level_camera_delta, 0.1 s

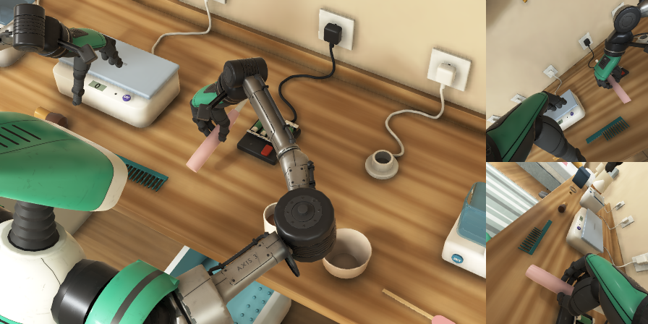R -104 1209 1108, 10 99 -5, -77 11 63, 20, tips 16 28 124, 21 62 125, 4 63 125, -13 62 122, -28 60 109. L -313 1038 1093, -1 100 0, -52 0 -85, 96, tips 15 12 123, 21 -106 124, 4 -106 125, -13 -107 122, -28 -104 102. Camera 1296, -3 76 65, 100 4 0

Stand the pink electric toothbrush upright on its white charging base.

R543480496508513480485t500520494i499488496m501494498r500498499l500499500 L500500500
